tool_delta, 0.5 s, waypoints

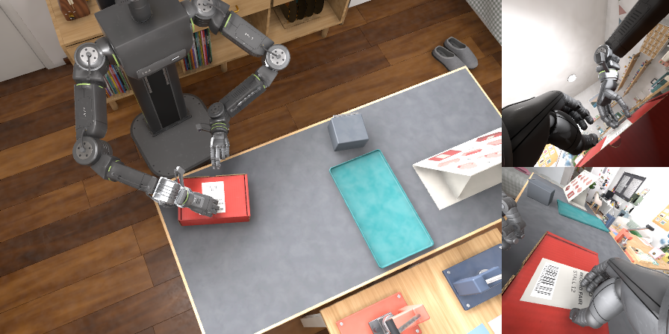R -115 1351 394, 6 99 16, 96 -1 -27, 35, tips 12 15 104, 18 64 105, 3 63 105, -10 66 102, -23 66 92. L -85 1331 524, 4 47 -88, -2 88 47, 14, tips 13 -26 104, 20 -52 105, 5 -52 105, -8 -34 56, -18 -33 50. Base. Camera 1440, 2 93 36, 100 -3 0

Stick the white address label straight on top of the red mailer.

R499500505501501500504t500500500m499508502r500497500l500500500 L485506477500500500501t500501500i500501500m500500500r500500500l500500500 B500500500
